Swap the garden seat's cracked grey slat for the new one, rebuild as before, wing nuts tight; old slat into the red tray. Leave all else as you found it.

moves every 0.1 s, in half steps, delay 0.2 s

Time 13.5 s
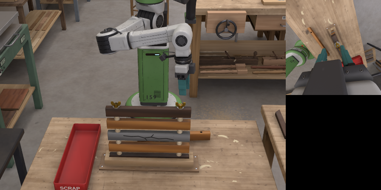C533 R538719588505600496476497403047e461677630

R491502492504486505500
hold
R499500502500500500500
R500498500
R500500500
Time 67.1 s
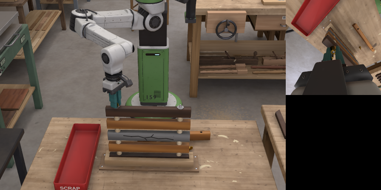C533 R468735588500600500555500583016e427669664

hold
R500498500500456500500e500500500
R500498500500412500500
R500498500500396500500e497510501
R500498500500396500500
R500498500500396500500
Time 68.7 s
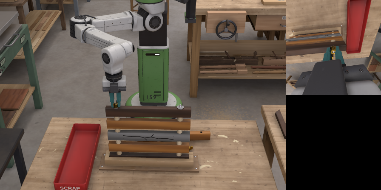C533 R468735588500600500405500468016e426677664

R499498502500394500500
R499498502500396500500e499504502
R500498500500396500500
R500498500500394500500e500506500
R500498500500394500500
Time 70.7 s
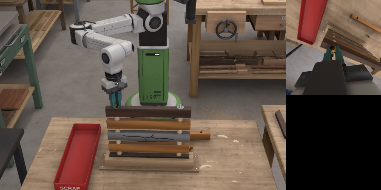C533 R468734588500600500582500557024e425684663

hold
hold
R500500500500506500500
R500500500500544500500
R500500500500582500500e500492500
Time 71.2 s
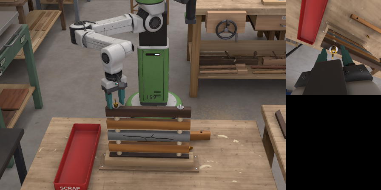C533 R468734588500600500583500556047e426684663

R500500500500600500500
R499498502500604500500
R501500503500606500500e500494500
R500498500500606500500
R500500500500606500500e501492498
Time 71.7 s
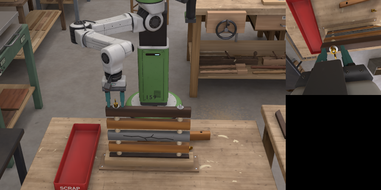C533 R468734588500600500595500470047e425683663

R500500500500604500500
R500498500500604500500e501492498
R500500500500604500500
R500500500500606500500e502488501
R501500503500606500500
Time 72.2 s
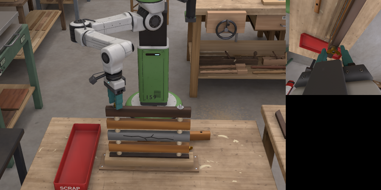C533 R467734588500600500537500407047e425681663

R499496502500604500500
R500496500500604500500e500488500
R500500500500606500500
R500500500500604500500e501492498
R500502500501604498500e500492500
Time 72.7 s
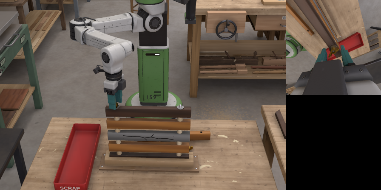C533 R468734588500600500436499424047e425678664

R500498500500606500500
R500498500500606500500e502486501
R502500501500604500500
R500500500500604500500
R500498500500604500500e502486501
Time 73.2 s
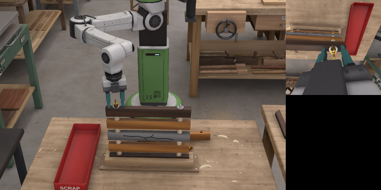C533 R468734588500600500401500511047e426676664

R500500500500606500500
R499498502500606500500
R502498501500604500500e500490500
R502498501500604500500
R500500500500604500500e502486501
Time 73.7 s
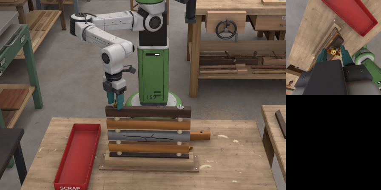C533 R468734588500600500454500589047e426673664

R499502502500604500500
R500498500500606500500e503480502
R500498500500598500500
R500498500500562500500
hold
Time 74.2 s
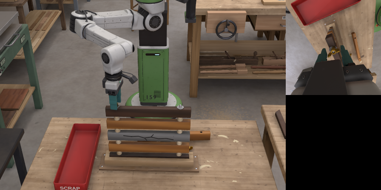C533 R467734588500600501547499588047e427669664

hold
R500500500500500500460
R500500500500500500460
R500500500500500500460
R502500501500500500460
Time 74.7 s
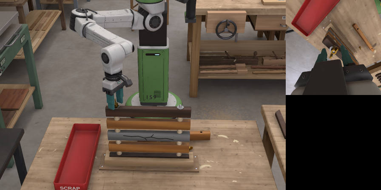C533 R467734588500600501555499583038e427669664

R502500501500500500466
hold
hold
hold
hold
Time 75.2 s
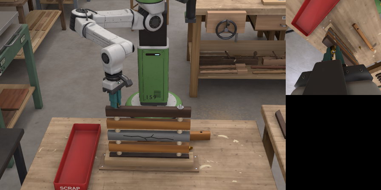C533 R468734588500600501556499583016e427669664

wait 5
R500500500500456500500
R500500500500412500500e497510501
R500500500500396500500
R500500500498394499500
R500500500498394499500e496512502
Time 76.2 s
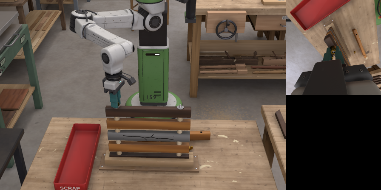C533 R468734588500600501507499600016e427671664

R500500500500396500500
R500500500500396500500
R500500500500394500500e497514501
R500500500500394500500
R500500500500396500500e499506502
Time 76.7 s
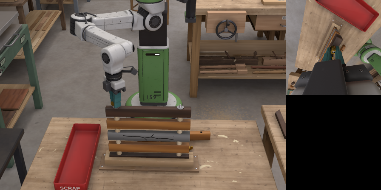C533 R468734588500600500427500569016e426674664

R500500500500396500500
R499500502500394500500
R500500500500394500500e498512499
R500500500500396500500
R500500500500396500500e499504502
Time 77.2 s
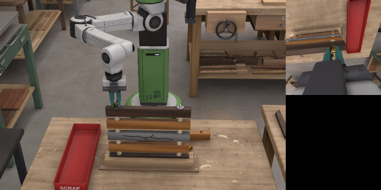C533 R468734588500600500403500477016e426677663

R500500500500394500500
R499500502500394500500e499506502
R499500502500394500500
R500500500500396500500
R500500500500396500500e500504500
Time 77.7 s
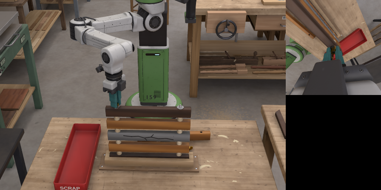C533 R468734588500600500465500406016e425679664

R500500500500394500500
R500500500500394500500
R500500500500396500500e500504500
R499500502500396500500
R499500502500394500500
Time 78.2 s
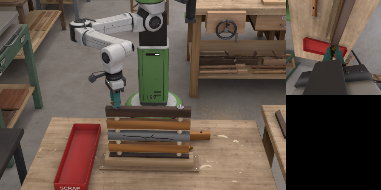C533 R468734588500600500566500425016e425681663

R500500500500394500500e500502500
R500500500500396500500
R500500500500396500500
R500500500500394500500e499506497
R500500500500402500531
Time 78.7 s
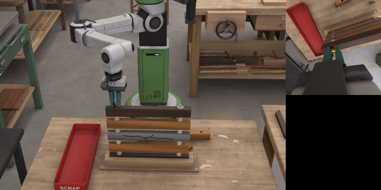C533 R468734588500600500600500503016e426683663

R500500500500438500500
hold
R500500500500496500500
hold
hold
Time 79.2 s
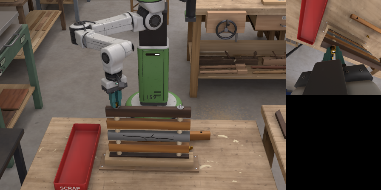C533 R468734588500600500582500557030e426684663

hold
hold
R499500502500508500500
R499500502500544500500e500494500
R502500501500582500500
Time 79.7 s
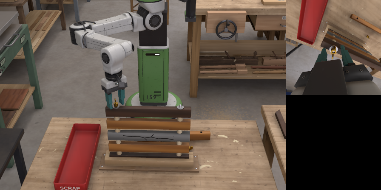C533 R468734588500600500583500556047e425684663

R502498501500602500500e501494498
R500498500500604500500
R498498499500604500500e501494498
R500500500500606500500
R500500500500606500500e501490503
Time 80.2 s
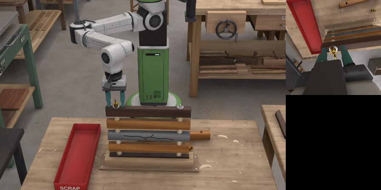C533 R468734588500600500598500480047e425683663

R500500500500604500500
R499498502500604500500
R500496500500604500500e500486500
R500500500500606500500
R500500500500606500500
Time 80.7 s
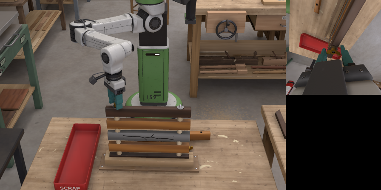C533 R468734588500600500538500407047e425681664

R502502501500604500500e501496498
R500498500500604500500
R500498500500606500500e501486503
R499500502501606498500
R499498502500604500500
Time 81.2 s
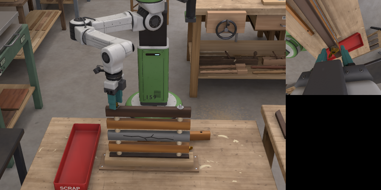C533 R468734588500600499444499417047e425678664

R500498500500604500500e501488498
R502500501500604500500
R500500500500606500500e500490500
R500502500501606498500
R500498500500604500500e502486501
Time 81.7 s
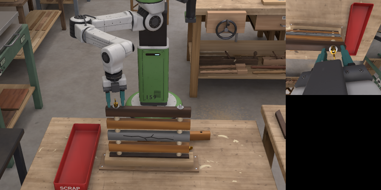C533 R468734588499600500400499501047e426676664

R502500501500604500500
R502498501500604500500e502486501
R500498500500606500500
R500498500500606500500e502486501
R500500500500604500500
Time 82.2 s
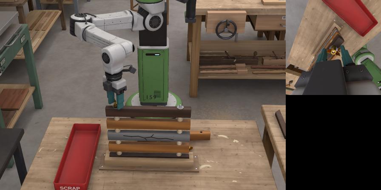C533 R468734588500600500454500589047e426673664

R499500502500604500500e502486501
R500500500500604500500
R500498500500598500500e503480502
R500498500500562500500
hold
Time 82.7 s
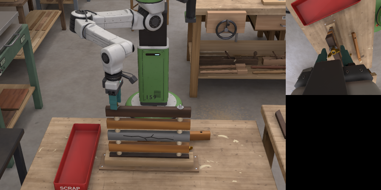C533 R468734588500600501539499592047e427669664

hold
R502500501500500500460
R502500501500500500460
R500500500500500500460
hold
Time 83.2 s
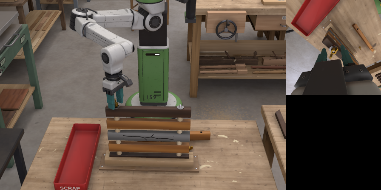C533 R468734588500600501555499583047e427668664

R499500502500500500462
hold
R500498500
hold
hold
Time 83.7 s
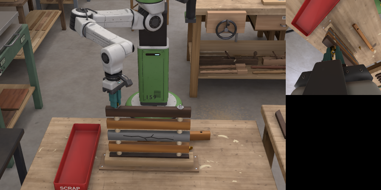C533 R468734588500600501555499583016e427668664

hold
hold
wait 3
R500498500500456500500
R500498500498412499500
R500496500498396499500e496512502
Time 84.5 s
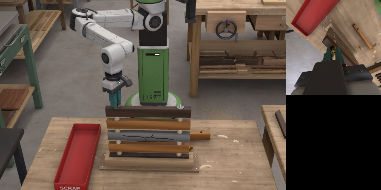C533 R468734588500600501544499590016e427669664

R500496500500396500500
R500496500500396500500
R500496500500394500500e497512501
R502496501500394500500
R500496500500396500500e497510501
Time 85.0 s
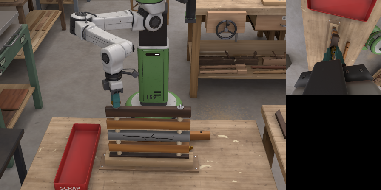C533 R468734588500600500450500587016e426673664

R500496500500396500500
R500496500500394500500e500504500
R500496500500394500500
R499496502500396500500
R499496502500396500500e499506502
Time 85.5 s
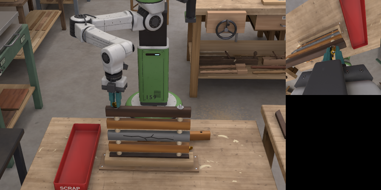C533 R468734588500600500400500507016e426676663

R499496502500394500500
R500496500500394500500e500504500
R500496500500396500500
R499496502500396500500
R499496502500394500500e500504500
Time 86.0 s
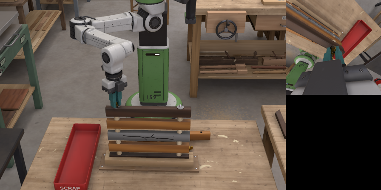C533 R468734588500600500439500421016e426679664

R500496500500394500500
R500496500500396500500
R499496502500396500500e498504499
R499496502500394500500
R500496500500394500500
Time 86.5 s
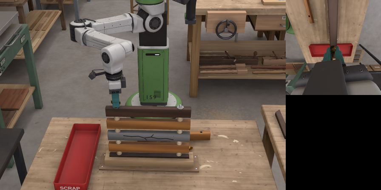C533 R468734588500600500541500409016e425681663

R500496500500396500500e502506497
R500496500500394500500
R500496500500394500500e501500498
R500496500500394500500
R500496500500396500500e501500498
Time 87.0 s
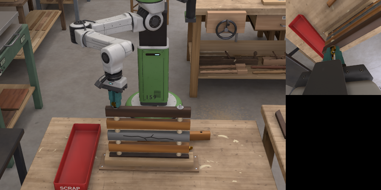C533 R468734588500600500599500484016e425683663

R502496501500396500500
R502496501500402500531
R502496501500438500500
R502498501500478500500
R499498502500496500500
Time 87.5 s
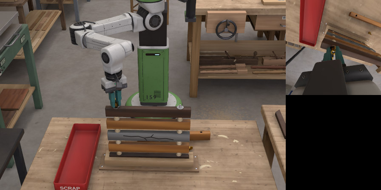C533 R468733588500600500583500556024e426684663

R499500502
hold
R500500500500508500500
R500500500500544500500
R500500500500582500500
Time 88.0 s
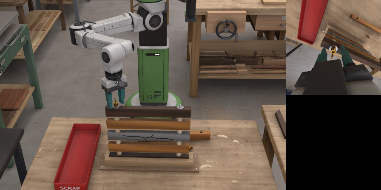C533 R468734588500600500583500555047e426684663

R500500500500602500500
R500500500500604500500
R502498501500604500500
R502498501500606500500
R500500500500606500500
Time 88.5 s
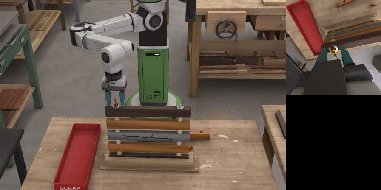C533 R468734588500600500596500470047e426686663

R500500500500604500500
R500498500500604500500
R500498500500606500500
R499500502500606500500
R499500502500604500500
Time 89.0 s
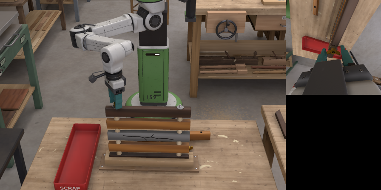C533 R468734588500600500528500404047e426688663

R500500500500604500500
R500500500500604500500
R500498500500606500500
R500498500500606500500
R500500500500604500500
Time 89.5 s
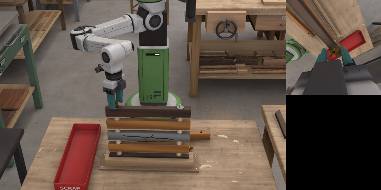C533 R468734588500600500436500423047e426690663

R500500500500604500500
R500500500500606500500
R500500500501606498500
R499498502500604500500
R501498503500604500500
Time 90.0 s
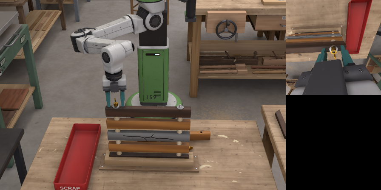C533 R467734588500600500402500521047e427693662

R502500501500604500500
R500500500500606500500
R500498500500606500500
R500498500500604500500
R500500500500604500500
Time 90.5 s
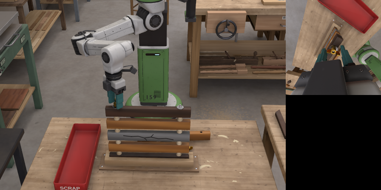C533 R468734588500600500455500589047e427696661

R502500501500604500500
R500500500500604500500
R500500500500598500500e480398514
R500500500500562500500
hold
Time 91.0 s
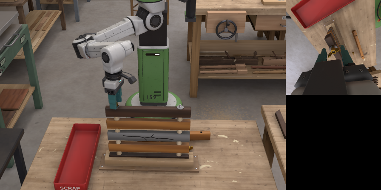C533 R468734588500600500545500589047e427692662

R500500500500506500500
R500498500500500500460e504380509
R502498501500500500460e509354512
R496496502498500499460
hold
